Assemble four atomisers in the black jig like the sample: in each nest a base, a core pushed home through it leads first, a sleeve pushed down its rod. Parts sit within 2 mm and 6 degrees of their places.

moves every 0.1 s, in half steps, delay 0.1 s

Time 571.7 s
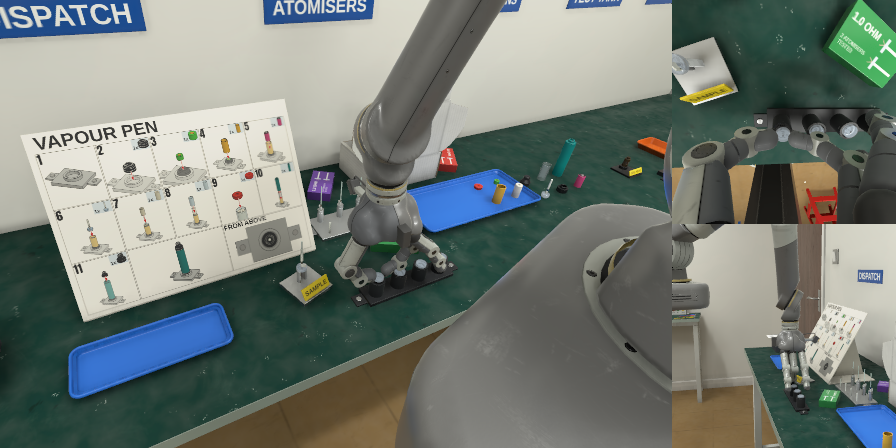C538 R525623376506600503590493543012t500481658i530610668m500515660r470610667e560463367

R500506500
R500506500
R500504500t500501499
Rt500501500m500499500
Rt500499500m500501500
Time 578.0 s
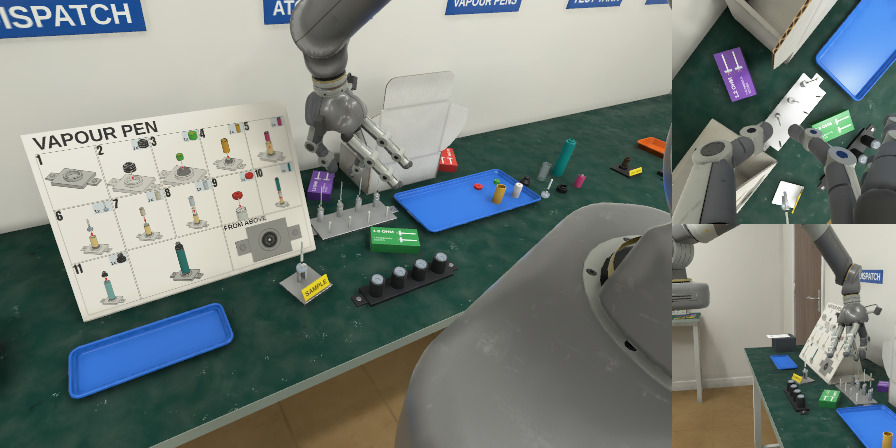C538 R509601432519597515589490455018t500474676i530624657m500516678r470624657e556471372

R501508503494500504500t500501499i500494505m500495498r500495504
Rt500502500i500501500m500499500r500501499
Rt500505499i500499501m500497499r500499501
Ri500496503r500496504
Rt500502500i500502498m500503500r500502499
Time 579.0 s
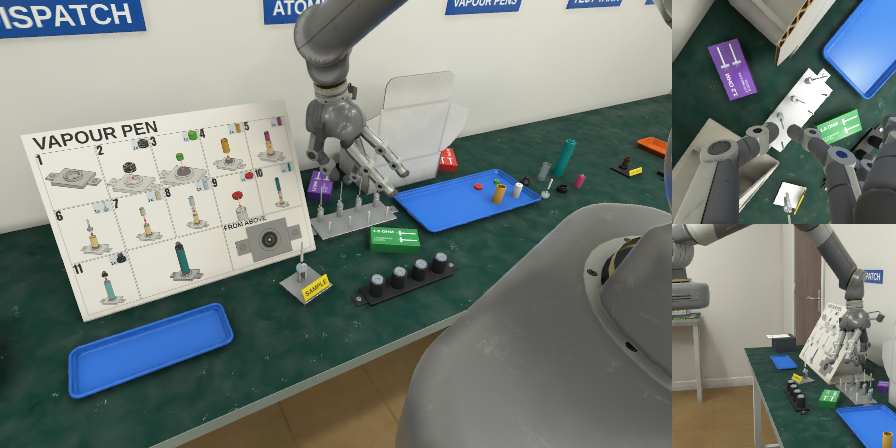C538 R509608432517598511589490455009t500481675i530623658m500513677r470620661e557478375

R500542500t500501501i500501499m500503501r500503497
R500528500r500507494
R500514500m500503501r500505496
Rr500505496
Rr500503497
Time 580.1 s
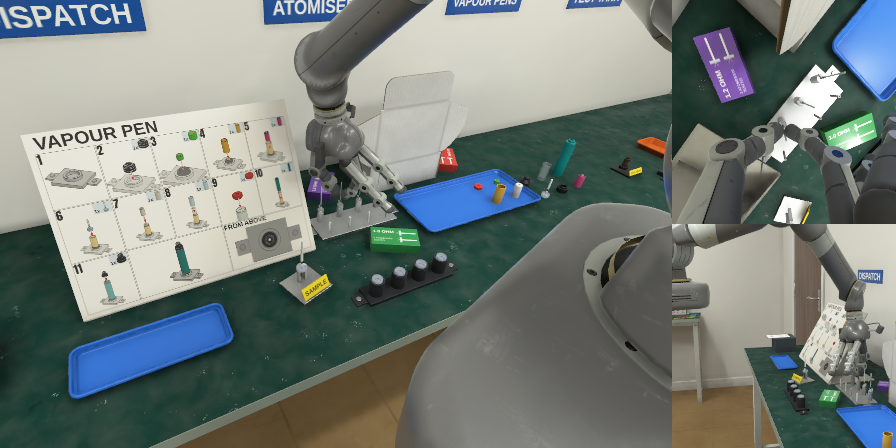C538 R509615432516598512589490455000t500488676i530624657m500511679r470622660e555483376

Ri500494505r500499501
Rt500504499i500493506m500495499r500498501
Ri500493505m500495499r500498501
Ri500494504m500494498r500499501
R500488500t500506498i500492506m500490496r500492506
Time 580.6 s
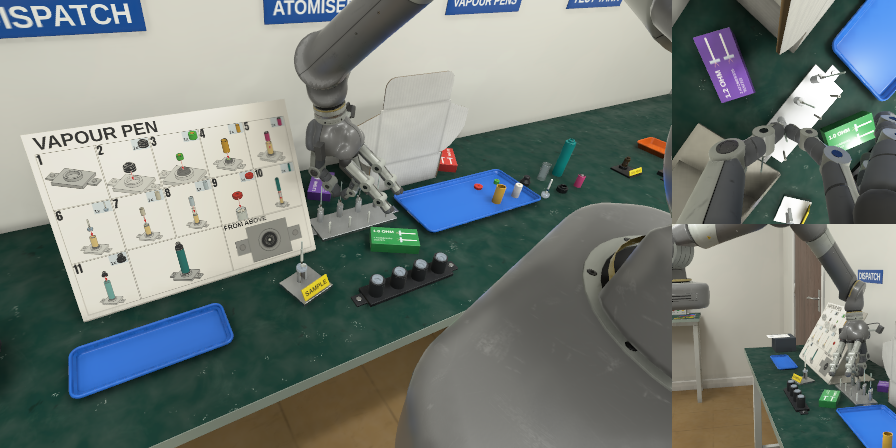C538 R509615432516598512589490455000t500488676i530615664m500510678r470619662e555483376

R500474500i500492505
R501452498i500492505e514472489
R502438492i500492505r500492505
R509434469500498500500i500492505r500492505
R517442439500494500500i500492504r500492505
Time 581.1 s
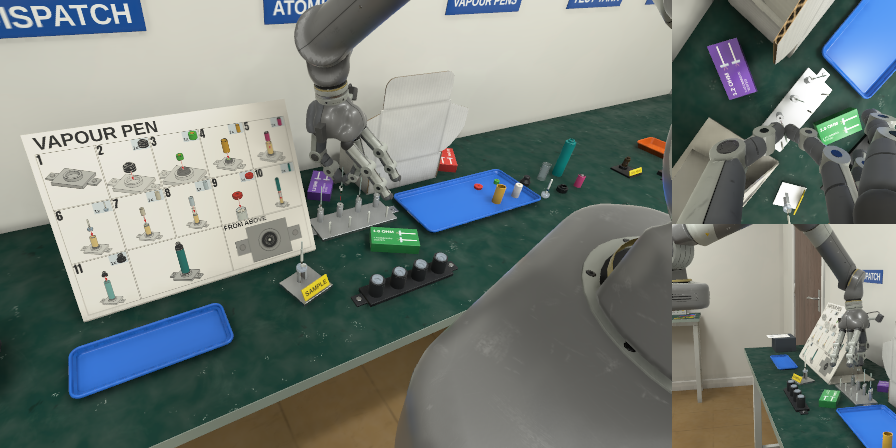C538 R510602429516598512589491456000t500489676i530604672m500509678r470607670e559473372

R524464416498492499500i500492504r500492504
R528488402498492499500i500493503r500494503
R529500396498492499500e524452470
R528502393498492499500r500495502
R529502396497492501500
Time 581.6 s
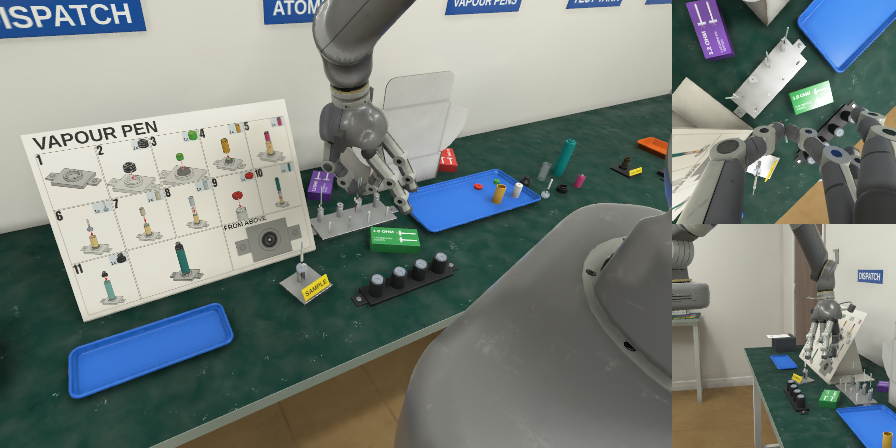C538 R517598403515598514592491463000t500489676i530595676m500509678r470599674e565456363

R529502396497492501500
R527502400498492499500e504464469
R526506408498490499500e503474477
R519520431e496494494
R511532461e493514514
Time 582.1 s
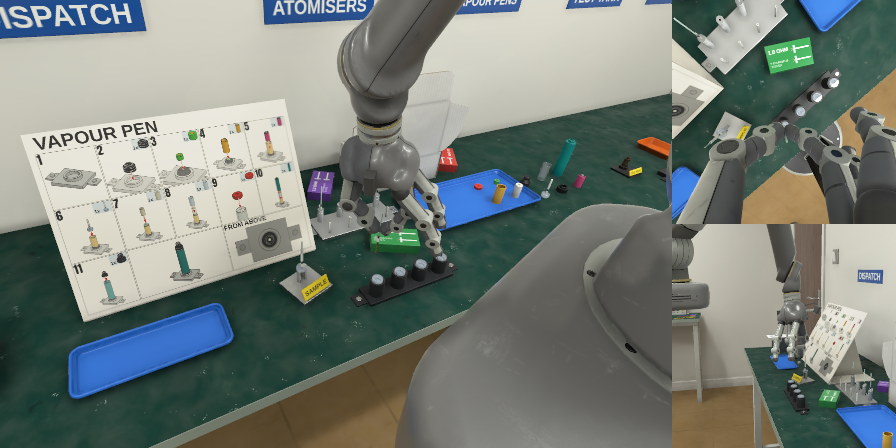C538 R525600378514598514595491470000t500489676i530595676m500509678r470596676e565448356

R504532484e493522519
R500522496e495518515
R500514500500500500500
R500508500
hold
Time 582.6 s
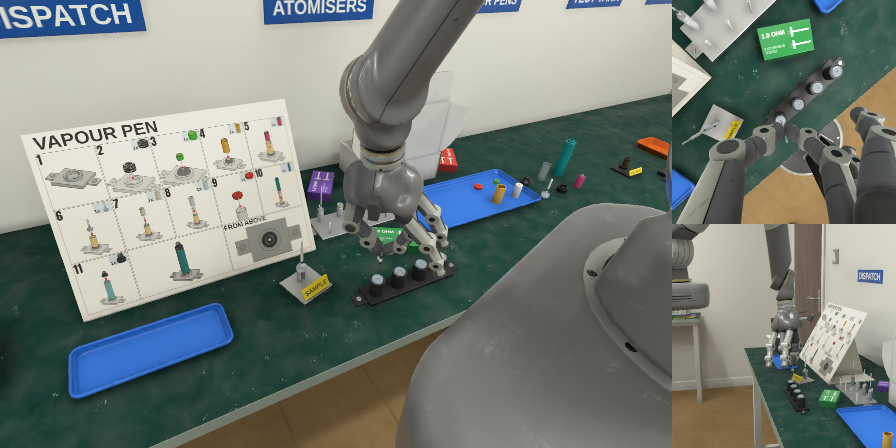C538 R525605376514598514595491470000t500489676i530595676m500509678r470596676e564452359

R500500500
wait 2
R499502497
R499504493
R501508494
R501512498
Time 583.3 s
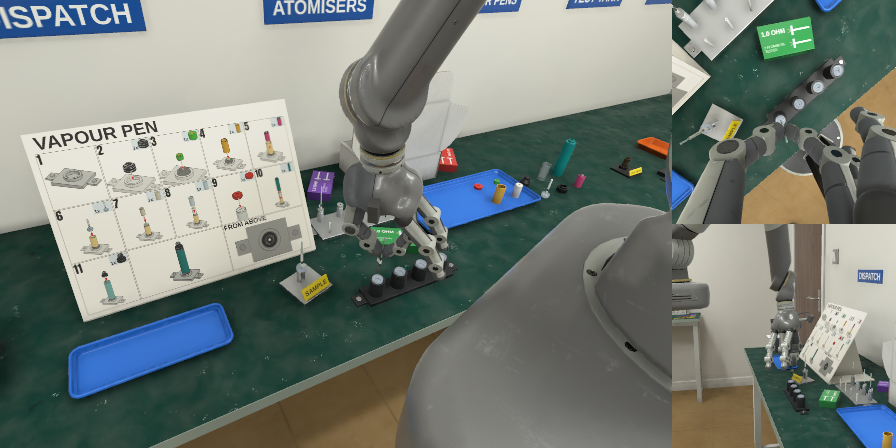C538 R525606375514598514595491470000t500489676i530595676m500509678r470596676e564453360

R499518502
R500522500
R500520500
R500516500
R500510500
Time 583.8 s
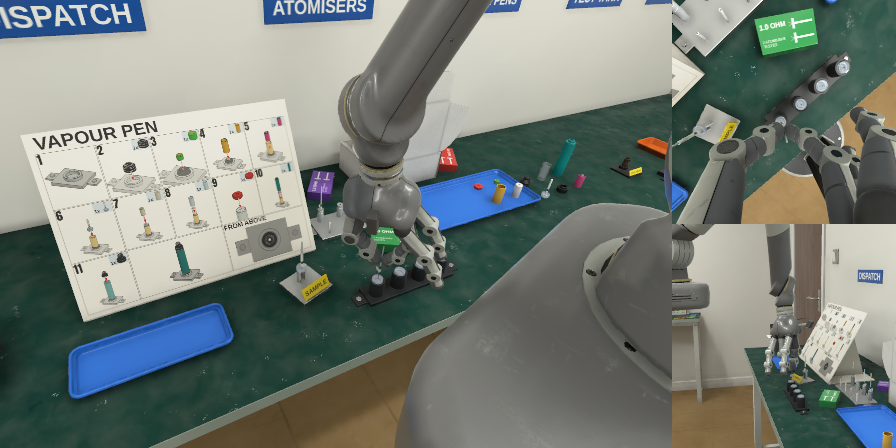C538 R525611375514598514595491470000t500489676i530595676m500509678r470596676e563456363

R500506500
hold
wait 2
R500500500
R500502500
R500506500
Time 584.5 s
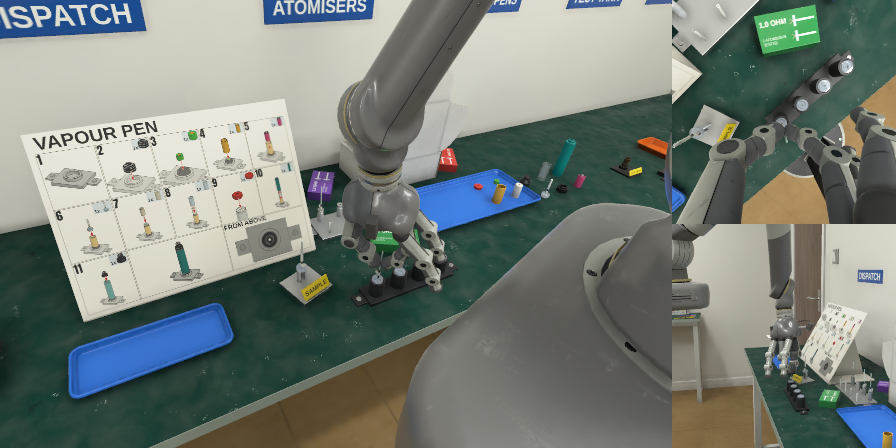C538 R525613375514598514595491470000t500489676i530595676m500509678r470596676e562458364

R500508500
hold
R500502500t500505498m500492497
Ri500501500m500491496
Rt500506498
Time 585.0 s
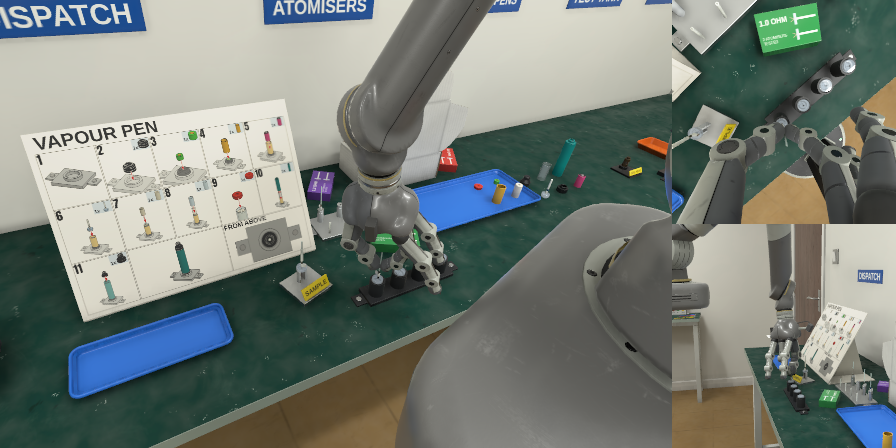C538 R525614375514598514595491470000t500489676i530595676m500509678r470596676e562459364

hold
R500496500i500499500e507500499
R500492500
Rt500504498i500501499m500493497r500501500
Rt500502499i500507497m500495498r500506497
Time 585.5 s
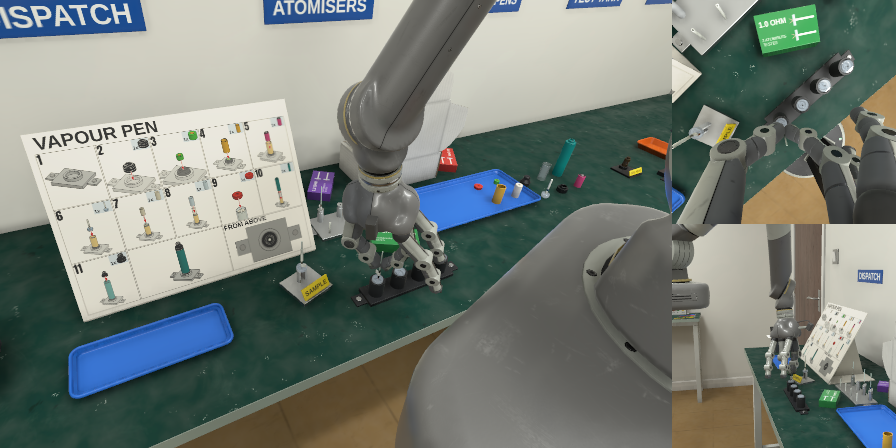C538 R525613375514598514595491470000t500489676i530595676m500509678r470596676e563458364

Ri500510495r500509495
Rt500503499i500511495r500510495
R500500500497500501500i500508496r500508495
R501500503485500504500
R503500504477500506500i500503498r500504498
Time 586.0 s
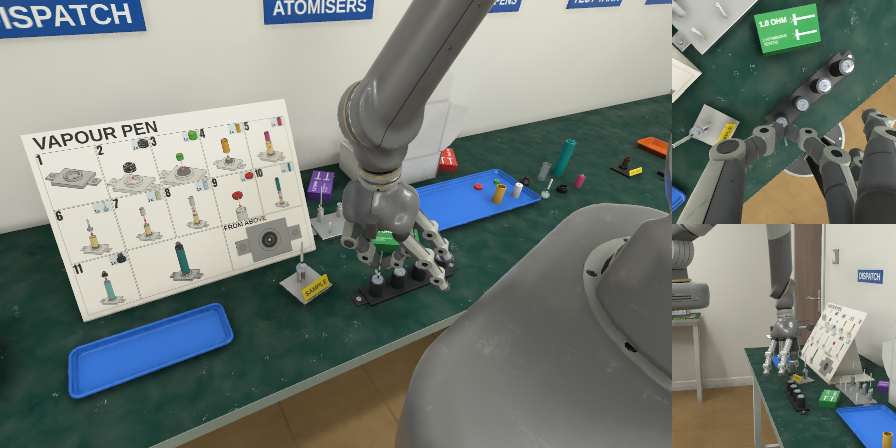C538 R525613375513599509595490471000t500488676i530608670m500509678r470607670e565458364

R503500504481500506500
hold
R498504499
R498506499
R500506500
